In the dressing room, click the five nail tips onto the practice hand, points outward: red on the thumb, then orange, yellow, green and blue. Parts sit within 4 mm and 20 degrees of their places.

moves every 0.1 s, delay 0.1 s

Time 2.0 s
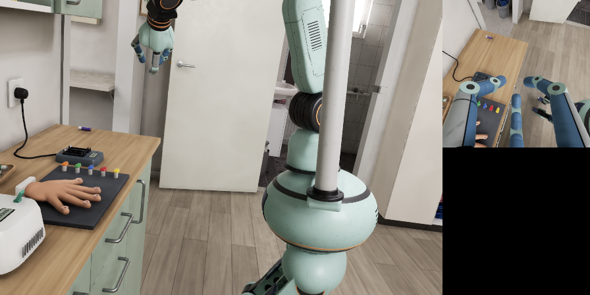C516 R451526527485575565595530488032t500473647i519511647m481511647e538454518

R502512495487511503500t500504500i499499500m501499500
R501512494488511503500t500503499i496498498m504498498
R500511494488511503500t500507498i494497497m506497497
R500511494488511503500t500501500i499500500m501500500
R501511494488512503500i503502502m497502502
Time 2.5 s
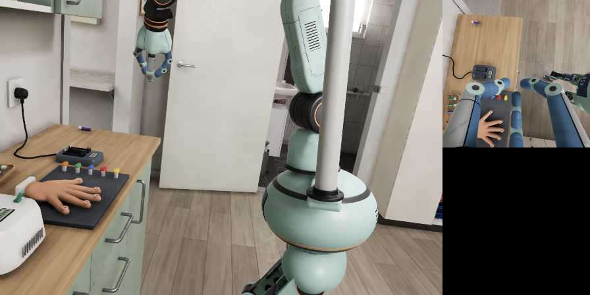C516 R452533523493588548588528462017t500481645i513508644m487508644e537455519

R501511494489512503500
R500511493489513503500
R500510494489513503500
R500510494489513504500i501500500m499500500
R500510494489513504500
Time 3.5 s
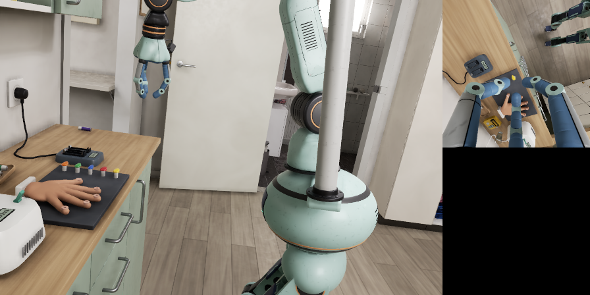C516 R452544515497599511554511417025t500479646i518510647m482510647e536455522

R499509494490515503500
R498509494490515503500
R498509494490515503500
R498509495491516504500
R498508496491516503500
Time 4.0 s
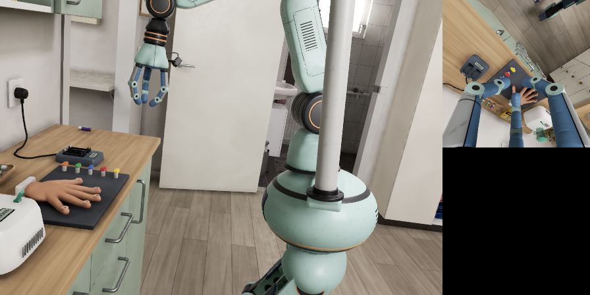C516 R451550511492599493524495403025t500479646i518510647m482510647e537455524

R498508495491515503500
R497508495491516503500
R497508495491517503500
R497508496491517503500
R498508496492516503500
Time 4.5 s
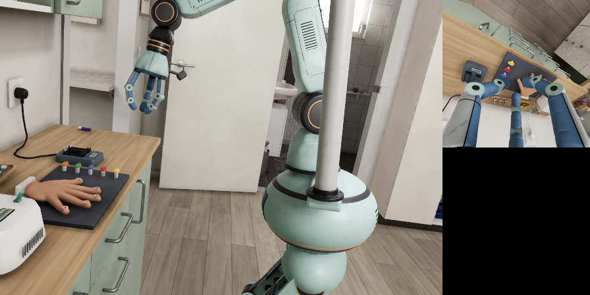C516 R450554508484597481497480402025t500479646i518510647m482510647e537455525

R497507496492516503500
R497508496492517502500
R497508497492517502500
R497508497492517503500
R497507497492517503500
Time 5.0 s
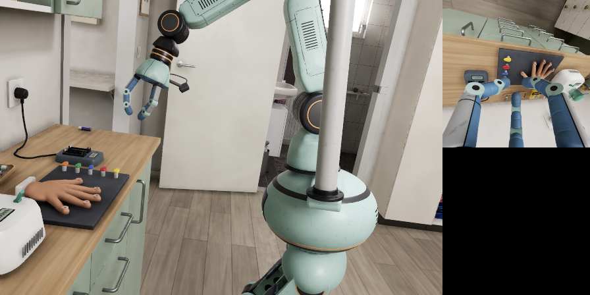C516 R447559506471592473466464413025t500479646i518510647m482510647e539454526

R497507498493518502500
R497507498493518502500
R497507498492517502500
R498507498492517502500
R498507499493518502500
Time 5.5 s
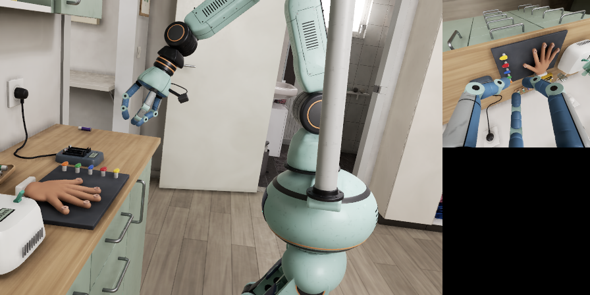C516 R446562505460587472443452433025t500479646i518510647m482510647e539454526

R497505500494517502500
R498504500495514501500
R499502500496509501500
R499501500497505501500
R499500501499502500500
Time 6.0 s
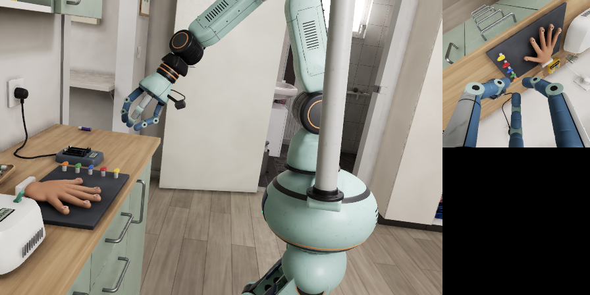C516 R444564505451584474430445454025t500479646i518510647m482510647e540454526

R500500500
hold
hold
hold
R496502499500500496500
R491505499501500491500
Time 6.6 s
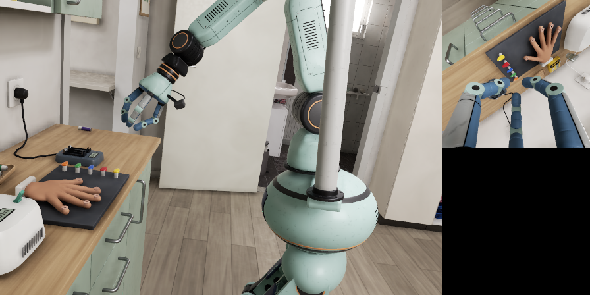C516 R444564505452584475429446454025t500479646i518510647m482510647e539454526

R485511498501500486500
R480517498502500484500
R476522498502500483500
R475525498502500482500
R478524498502500483500
